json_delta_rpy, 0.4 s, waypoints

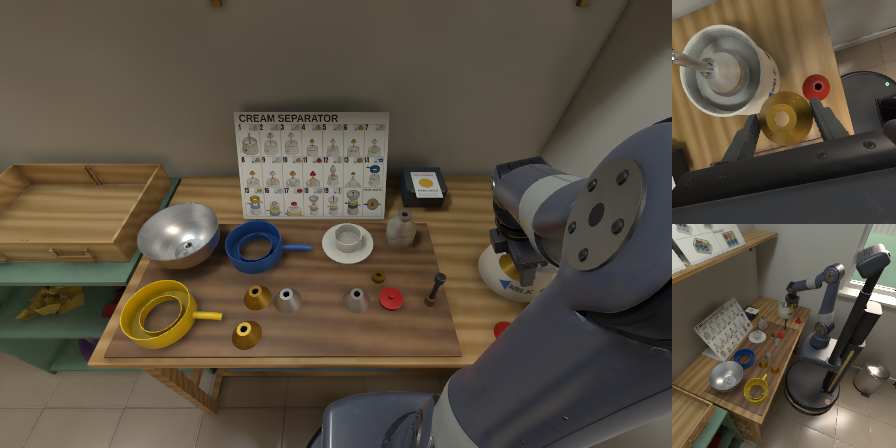R 366 -204 179, 0 -39 -92, -100 0 0, 64. Base. Head 0 48. Camera 19 153 680, 67 0 -74, 0 -100 0

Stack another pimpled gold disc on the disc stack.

{"arm": {"position": {"x": 79.8, "y": -82.6, "z": 72.9}, "rotation": {"roll": -5.6, "pitch": 0.3, "yaw": -0.1}, "grip": 0.53}, "head": {"pan": 0.1, "tilt": 0.0}}
